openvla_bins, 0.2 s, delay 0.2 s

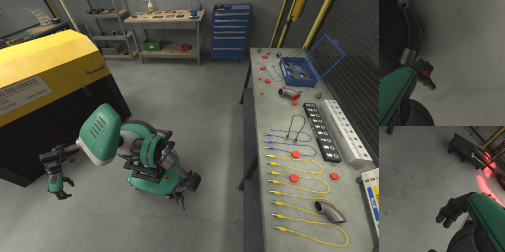R -673 362 847, 8 66 75, 12 74 -66, 42, tips 15 18 124, 23 75 125, 6 75 125, -10 40 66, -22 39 59. L -53 697 1322, 26 96 8, 14 5 -99, 96, tips 15 37 106, 22 -130 107, 4 -103 125, -13 -131 104, -28 -70 109. Base. Camera 1647, -7 -66 -75

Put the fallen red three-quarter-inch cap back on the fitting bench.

128 128 128 128 128 128 111 128 128 128 128 128 128 128 128 128 128 128 128 128 128 128 154 88 109 130 102 105 255 128 128 128 128 128 128 128 128 128 128 128 128 128 128 128 128 128 128
